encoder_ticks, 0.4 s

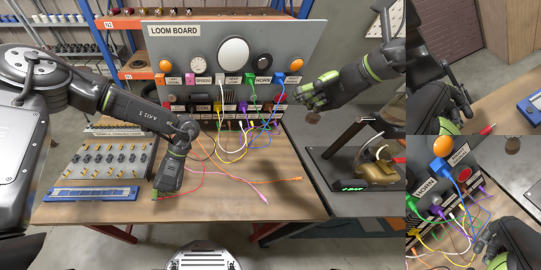R joints 105 73 -76 114 -78 82 -60, 447 -244 319, 17 81 -56, 49 -56 -66, 11, tips 18 29 107, 18 66 108, 6 43 75, -10 40 66, -22 40 60. L joints 109 14 -128 105 -50 85 71, 309 140 76, 7 35 -93, 99 -13 3, 11, tips 18 -29 107, 18 -66 108, 7 -44 74, -10 -40 66, -22 -39 59. Torso joints 437. Base. Head 0 47. Camera 102 -3 545, 68 0 -73, 0 -100 0
3248,2881,1178,3345,1155,2981,1365,11,18,29,107,18,66,108,6,43,75,-10,40,66,-22,40,60,3285,2212,597,3248,1479,3013,2854,11,18,-29,107,18,-66,108,7,-44,74,-10,-40,66,-22,-39,59,437,0,0,2048,2048,2584

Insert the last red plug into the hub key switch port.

3250,2878,1179,3344,1154,2986,1366,10,17,28,106,18,65,108,6,43,75,-10,40,66,-22,40,59,3203,2227,599,3198,1478,2989,2934,11,18,-28,106,18,-65,108,7,-44,74,-10,-40,65,-21,-39,59,436,0,0,2048,2049,2584
